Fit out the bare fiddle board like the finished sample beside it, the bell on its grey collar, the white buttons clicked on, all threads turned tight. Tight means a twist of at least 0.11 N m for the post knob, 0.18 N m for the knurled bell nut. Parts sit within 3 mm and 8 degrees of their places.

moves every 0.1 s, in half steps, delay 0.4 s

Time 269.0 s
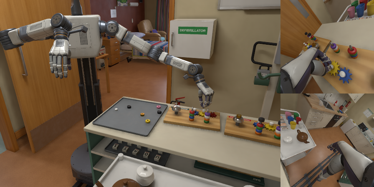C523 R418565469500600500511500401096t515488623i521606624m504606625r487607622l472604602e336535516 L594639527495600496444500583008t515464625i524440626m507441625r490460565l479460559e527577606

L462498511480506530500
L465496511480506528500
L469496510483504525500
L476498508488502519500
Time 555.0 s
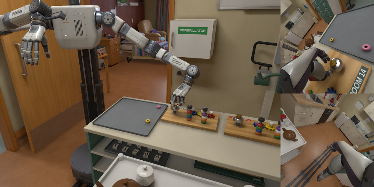C523 R393550467500600500495500400096t515488623i521606624m504606625r487607622l472604602e320520526 L556641530500600500581500558032t515476624i524429625m507430625r490459565l479460558e521566590

L499484501500492500500
L497484503500484500500
L497490506500476500500
L497496503500470500500
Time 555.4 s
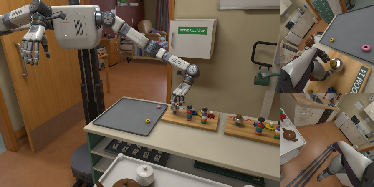C523 R393550468500600500495500400096t515488623i521606624m504606625r487607622l472604602e320520526 L556639530500600500581500558032t515476624i524430625m507430625r490459566l478461559e521565591

L497500503500468500500
L497500503500466500500
L496500504500468500500
L496500504500468500500e495504544
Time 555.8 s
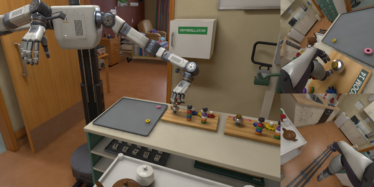C523 R393550468500600500495500400096t515488623i521606624m504606625r487607622l472604602e320520526 L556636531500600500575500566032t515476624i524430625m507430625r490459566l478461559e522566598

L497500503500468500500
L497500503500466500500
L497500503500466500500
L497500503500468500500
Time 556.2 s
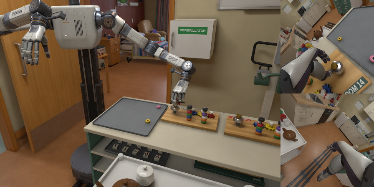C523 R393550468500600500495500400096t515488623i521606624m504606625r487607622l472604602e320520526 L555636531500600500558500581032t515476624i524430625m507430625r490459566l478461559e520568607

L496502504500468500500
L497502503499470499500
L497504503500472500500
L499504501500476500500
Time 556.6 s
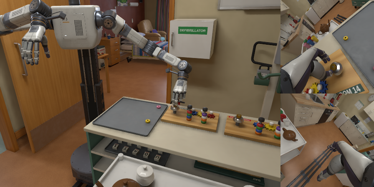C523 R393550468500600500495500400096t515488623i521606624m504606625r487607622l472604602e320520526 L555636532500600500537500593032t515476624i524430625m507430625r490459566l478461559e519569615

L499516501500484500500
L497528503
L499522501
Lt500499500
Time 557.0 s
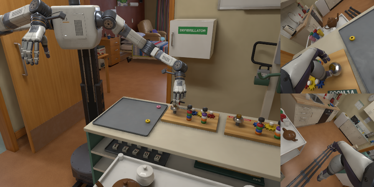C523 R393550468500600500495500400096t515488623i521606624m504606625r487607622l472604602e320520526 L554637533500600500517500599032t515476624i524430625m507430625r490459566l478461559e517570621

hold
hold
L497502506t500497500m500501500
L496502510t500491498i499503499m500504499r500500498l501500499
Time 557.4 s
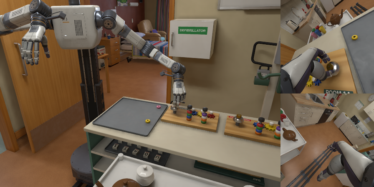C523 R393550468500600500495500400096t515488623i521606624m504606625r487607622l472604602e320520526 L554640533500600500510500600032t515477624i524430625m507430625r490459566l478461559e515572622

Lt501485497i499506499m499507498r500500497l501500497
Lt501485496i499507499m499507498
Lt500505501i501499501m500498501r500500502l500500501
Li501496501m501495502r500500502l500500502
Lt500508501i501496501
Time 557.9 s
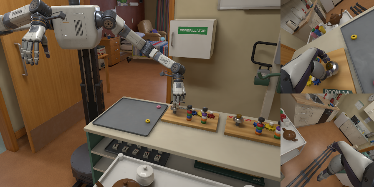C523 R393550468500600500495500400096t515488623i521606624m504606625r487607622l472604602e320520526 L553641534500600500510500600029t515474624i524430625m507431625r490459566l479461559e515572623

Lt500504501m500498501r500500501l500500501
Lt500495500i500504500m500505500
Lt500494500i500505500
L500500500t500494500i500506500m500503500
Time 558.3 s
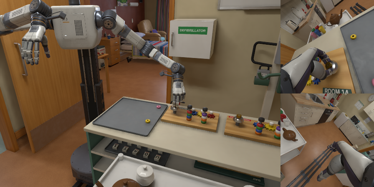C523 R393550468500600500495500400096t515488623i521606624m504606625r487607622l472604602e320520526 L553641534500600500510500600026t515473624i524433625m506432625r490460565l479461558e514572623

Lt500499500i500505500m500501499
Li500505500
Li500506500
Li499506500
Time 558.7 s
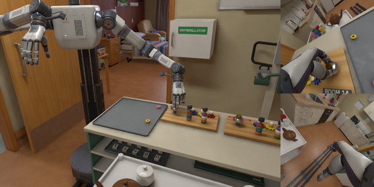C523 R393550468500600500495500400096t515488623i521606624m504606625r487607622l472604602e320520526 L553641534500600500510500600025t515473625i524434625m507432626r490460566l479461559e514572623

Lt500492498i499504498m500503499
Lt502479494i498509496m499509497r500500497l500500498
Lt503469488i497514494m499514495l501500497
Lt504468487i497517494m499513495
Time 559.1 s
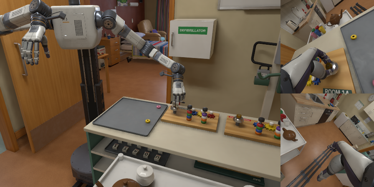C523 R393550468500600500495500400096t515488623i521606624m504606625r487607622l472604602e320520526 L553640534500600500510500600023t515473625i524438626m507433625r490460566l479461559e514572623

Lt504468487i497518493r500500497l501499497
hold
Lt503469487r500500497l500500498
L501502499501504499500r500500497l500500498
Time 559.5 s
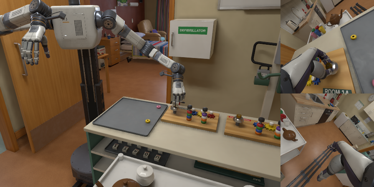C523 R393550468500600500495500400096t515488623i521606624m504606625r487607622l472604602e320520526 L553640534500600500510500600017t515470624i524439625m506437624r490460564l479461558e514572623

L501502499500522500500
L501502499500540500500r500499497l500499498
L501502499500548500500
L500502497501550499500
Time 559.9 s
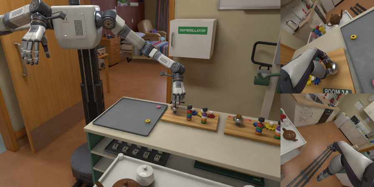C523 R393550468500600500495500400096t515488623i521606624m504606625r487607622l472604602e320520526 L553640534500600500510500600016t515470624i525440625m506438624r491460561l479460555e514572623

L499502499501550499500t499469487r499499498l500499499
L500502500501550499500
L500502500501550501500t495469486m500508496r499499499l500499499
L500502500501548501500
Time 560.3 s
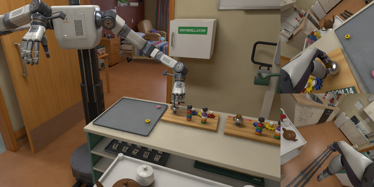C523 R393550468500600500495500400096t515488623i521606624m504606625r487607622l472604602e320520526 L553640534500600499531501595015t519470624i525439625m505439624r491459558l479460552e516571618

L500502500500532500500t491469487r500499499
Lt489470487i496519493m501506497
hold
Lt487470487r500499500
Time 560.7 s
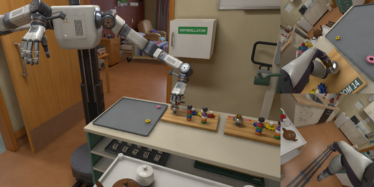C523 R393550468500600500495500400096t515488623i521606624m504606625r487607622l472604602e320520526 L553640534500600500561500579014t523469624i524439625m505441623r490458556l478459551e520569608

Li498519493m500510496
L504502496501500499500t493471487m500511495
hold
Lt497482494i498510497m500508497
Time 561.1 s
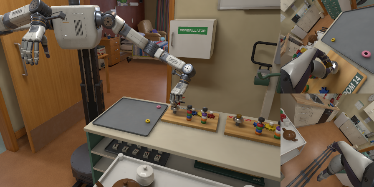C523 R393550468500600500495500400096t515488623i521606624m504606625r487607622l472604602e320520526 L553640534499600499572501570015t521469624i523438626m506439624r490457556l478458551e521568604

L503502497t501497500i499501500m500502500
Lt503501500i499497500m499499500
Lt502503500i500495500m500496500
Lt501507499i500490500m500492500r500501501l500501501
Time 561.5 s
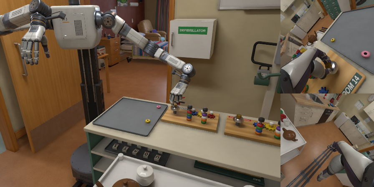C523 R393550468500600500495500400096t515488623i521606624m504606625r487607622l472604602e320520526 L553640534499600500572501570015t514469624i524440625m507437624r490457556l478458551e521568604

Lt500514499i500484499m500484500r500500503l500500503
Lt500511500i500487500m500488501r500501504l500501503
Li500493500m500495501r500501503l501502506
Lr500502506
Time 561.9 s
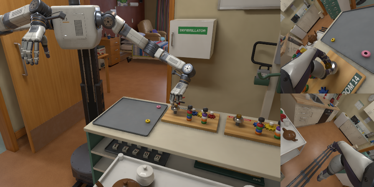C523 R393550468500600500495500400096t515488623i521606624m504606625r487607622l472604602e320520526 L553640534500600500572500569020t515471624i523437626m506435624r490457556l478458551e521568604

Lm500502500l500500503
Lt500499500r500501505l500500502
L500498500r500500502l500500502
L500484500
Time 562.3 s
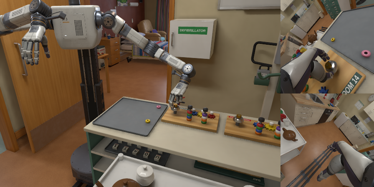C523 R393550468500600500495500400096t515488623i521606624m504606625r487607622l472604602e320520526 L553641534500600500572500570047t515484624i524422625m506421625r490458560l478460555e521568604

L500456500r500500501
L496428504
L482408511
L464404521e513466572
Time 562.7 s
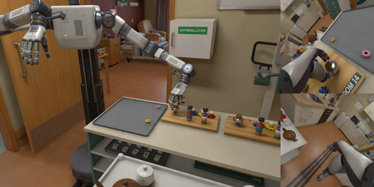C523 R393550468500600500495500400096t515488623i521606624m504606625r487607622l472604602e320520526 L553641534500600500572500570046t515484624i524423626m506423625r490460565l478461559e521568604

L445414533
L429424541
L422434545
L428440542
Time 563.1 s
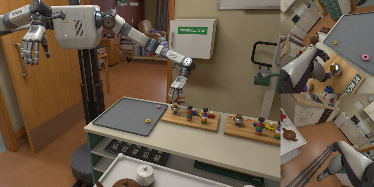C523 R393550467500600500495500400096t515488623i521606624m504606625r487607622l472604602e320520526 L552628535500600500572500570046t515483624i524423626m506423625r490460566l478461560e523564611

L440452535
L457466523
L478484512
hold
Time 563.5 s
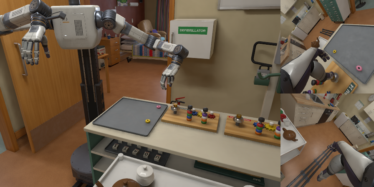C523 R393550468500600500495500400096t515488623i521606624m504606625r487607622l472604602e320520526 L539611542501600500572500570045t515483624i524423626m506423625r490460566l478461560e521561628

hold
hold
hold
hold
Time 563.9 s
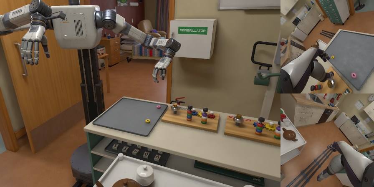C523 R393550468500600500495500400096t515488623i521606624m504606625r487607622l472604602e320520526 L529604548501600500572500570045t515483624i524423626m506423625r490460566l478461560e518561636

hold
hold
hold
hold
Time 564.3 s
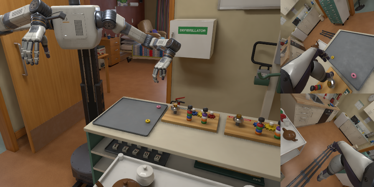C523 R393550468500600500495500400096t515488623i521606624m504606625r487607622l472604602e320520526 L530604548500600500572500570045t515483624i524423626m506423625r490460566l478461560e518561636

hold
hold
hold
hold
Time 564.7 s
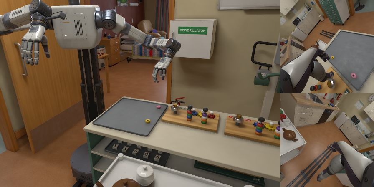C523 R393550468500600500495500400096t515488623i521606624m504606625r487607622l472604602e320520526 L530604548500600500572500570045t515483624i524423626m506423625r490460566l478461560e518561636

hold
hold
hold
hold
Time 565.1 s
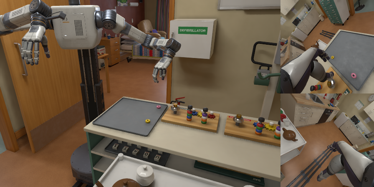C523 R393550468500600500495500400096t515488623i521606624m504606625r487607622l472604602e320520526 L530604548500600500572500570045t515483624i524423626m506423625r490460566l478461560e518561636

done
